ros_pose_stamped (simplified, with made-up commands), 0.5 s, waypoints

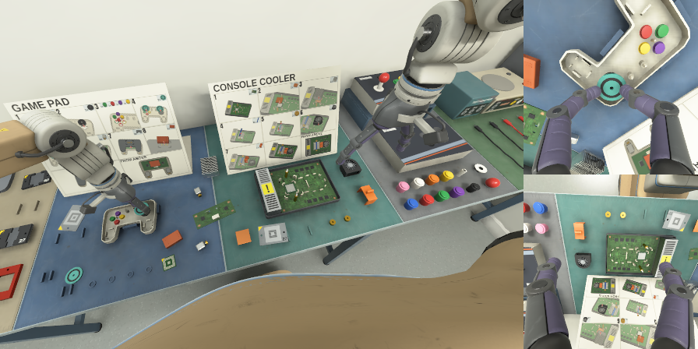R 307 -326 270, 0 0 -100, 0 100 0, 126, tips 0 -74 146, 0 74 147. L 432 271 50, 0 0 -100, 70 71 0, 24, tips 0 20 146, 0 -20 147. Base. Camera 85 -18 628, 53 -14 -84, -25 -97 0
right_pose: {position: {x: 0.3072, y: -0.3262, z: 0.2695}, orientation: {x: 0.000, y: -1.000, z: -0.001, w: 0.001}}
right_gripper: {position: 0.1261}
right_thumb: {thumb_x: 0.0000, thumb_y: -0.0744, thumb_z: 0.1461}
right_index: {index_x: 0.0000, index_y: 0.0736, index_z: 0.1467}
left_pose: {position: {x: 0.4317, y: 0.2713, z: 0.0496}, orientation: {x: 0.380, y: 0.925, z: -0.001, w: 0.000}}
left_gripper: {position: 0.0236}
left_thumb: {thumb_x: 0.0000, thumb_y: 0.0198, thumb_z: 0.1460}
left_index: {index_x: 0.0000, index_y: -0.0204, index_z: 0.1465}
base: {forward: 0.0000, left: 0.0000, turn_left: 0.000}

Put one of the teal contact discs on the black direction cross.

right_pose: {position: {x: 0.3072, y: -0.3261, z: 0.2695}, orientation: {x: 0.000, y: -1.000, z: 0.000, w: 0.001}}
left_pose: {position: {x: 0.4311, y: 0.2706, z: 0.0427}, orientation: {x: 0.380, y: 0.925, z: 0.000, w: 0.001}}
left_gripper: {position: 0.0090}
left_thumb: {thumb_x: 0.0000, thumb_y: 0.0119, thumb_z: 0.1431}
left_index: {index_x: 0.0000, index_y: -0.0077, index_z: 0.1422}
base: {forward: 0.0000, left: 0.0001, turn_left: 0.001}
